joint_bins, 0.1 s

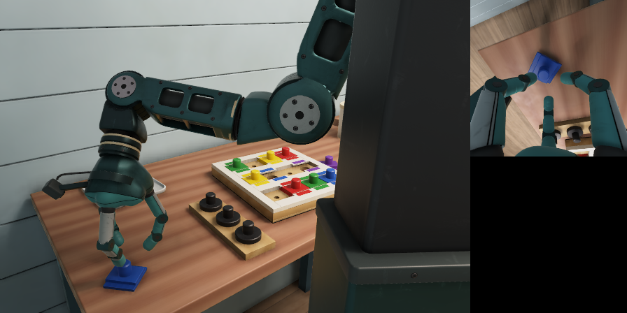R joints -75 12 87 40 -97 94, 108 370 57, 0 0 -100, 97 -23 0, 44, tips 0 -30 152, 26 15 153, -26 15 152. Torso joints 799. Base. Camera -386 212 411, 93 -3 -37, -4 -100 0

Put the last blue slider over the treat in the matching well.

126 130 124 128 128 124 77 128 128 128 128 128 128 128 128 128 128 128 128 128
